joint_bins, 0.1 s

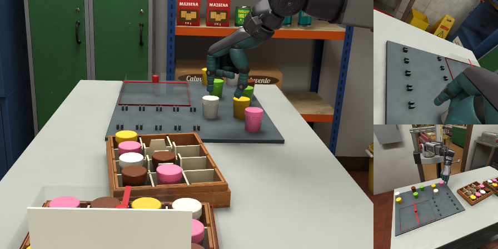R joints -12 97 85 -25 -69 44, 702 80 990, 0 1 -100, 88 -48 0, 30, tips 15 14 122, 15 81 123, 6 36 87, -8 31 78, -18 32 70. Torso joints 621. Base. Camera 669 1034 1240, 11 -94 -33, -99 -12 3

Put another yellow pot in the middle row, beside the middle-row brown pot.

136 128 119 132 131 120 81 128 128 128 128 128 128 128 128 128 128 128 128 128 128 128 128 128 128 128
